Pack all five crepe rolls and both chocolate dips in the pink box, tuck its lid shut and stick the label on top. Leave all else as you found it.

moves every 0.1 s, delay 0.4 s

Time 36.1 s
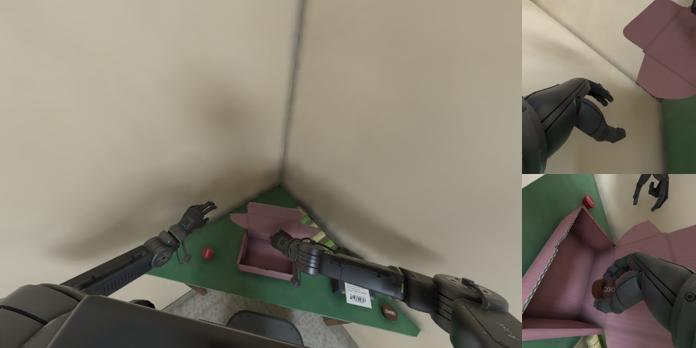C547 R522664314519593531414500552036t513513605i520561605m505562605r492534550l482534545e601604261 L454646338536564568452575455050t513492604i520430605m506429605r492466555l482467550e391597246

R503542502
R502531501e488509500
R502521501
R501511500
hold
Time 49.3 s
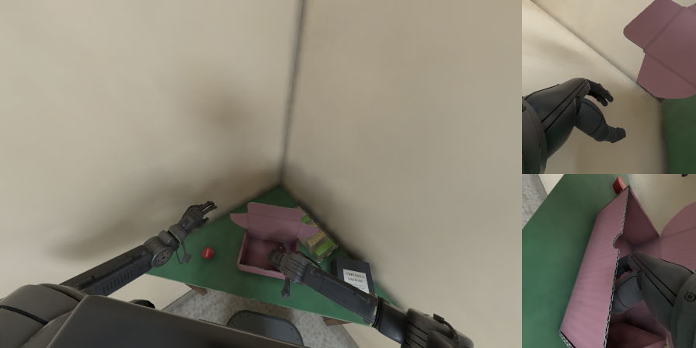C547 R521686304528596511419517557037t512514604i520563606m505563605r492535550l482534545e588618248 L454646338536564568452575455050t513492604i520430605m506429605r492466555l482467550e391597246

R501497499t500498500i500503500m500503500
R501492499t500494500i500507500m500506500r500500501l500500501
R500486499i500507500m500506500r500499502
R498476498t501497500r500499504
R498467498r500499504l500500501
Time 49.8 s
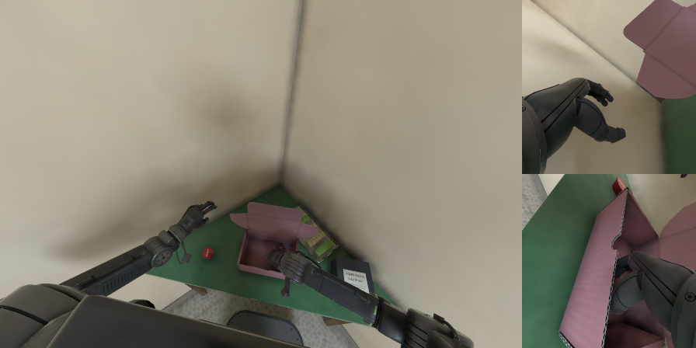C547 R521685304528596511419517557041t512511605i520565606m506566606r492535550l482534545e588618248 L454646338536564568452575455050t513492604i520430605m506429605r492466555l482467550e391597246

R501458497500501500500l500500501e513491505
R509453495501502501500l500500501
R526453493504504502500r500500501l501499503
R544459490506506503500
R560470490508508504500
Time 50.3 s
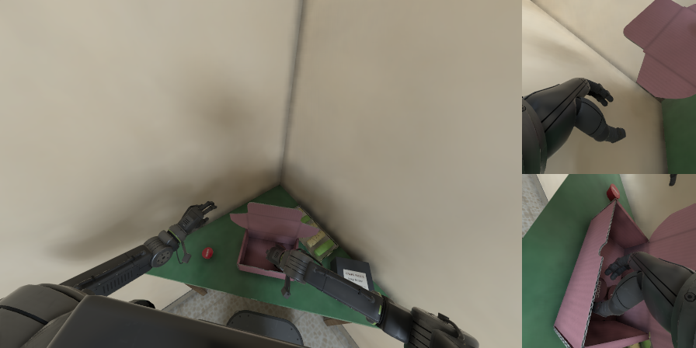C547 R520675303527596511419517557052t513507605i520572606m506571606r492534554l482534547e591617249 L454646338536564568452575455050t513492604i520430605m506429605r492466555l482467550e391597246

R570481491508509504500
R575490495508509505500
R577495500508509505500
R576499508507509505500
R573502516506509505500
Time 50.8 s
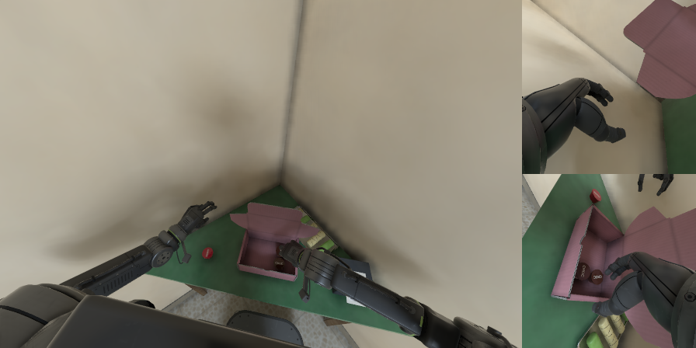C547 R536661301524596516424509564052t513507605i520572606m506571606r492534555l482533550e607608241 L454646338536564568452575455050t513492604i520430605m506429605r492466555l482467550e391597246

R563507529504509505500
R549513541503509505500
R523520552501509505500
R498526556500509504500e476528539
R481529551499507503500
